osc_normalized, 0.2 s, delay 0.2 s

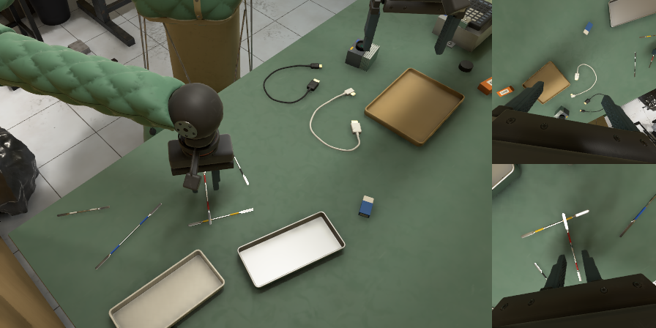R 764 148 27, 0 0 -100, 22 -97 0, 30. L 618 485 270, 0 0 -100, 0 -100 0, 110. Camera 1236 263 743, -59 -4 -80, -7 100 0

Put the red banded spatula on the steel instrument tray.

[0.006, 0.001, -0.031, 0.000, 0.000, 0.000, 0.46, 0.000, 0.000, 0.000, 0.000, 0.000, 0.000, -1.00]
